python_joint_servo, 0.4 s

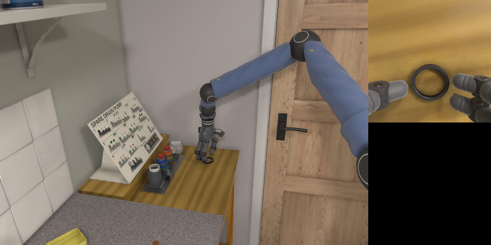R joints 6 118 -39 94 -55 25 42, 430 -921 26, 0 0 -100, 66 75 0, 56, tips 0 -40 164, 15 39 166, -15 39 166. Torso joints 590. Base. Camera 701 365 795, -11 -91 -40, -99 14 -4
arm.servo_j([0.099, 2.064, -0.685, 1.645, -0.960, 0.441, 0.735])
arm.gripper.move(0.056)
arm.move_thumb(0.000, -0.040, 0.164)
arm.move_index(0.015, 0.039, 0.166)
arm.move_middle(-0.015, 0.039, 0.166)
torso.move(0.590)
base.move(0.000, 0.000, 0.000)

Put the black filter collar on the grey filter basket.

arm.servo_j([0.093, 2.046, -0.687, 1.644, -0.951, 0.423, 0.738])
arm.move_thumb(0.000, -0.039, 0.164)
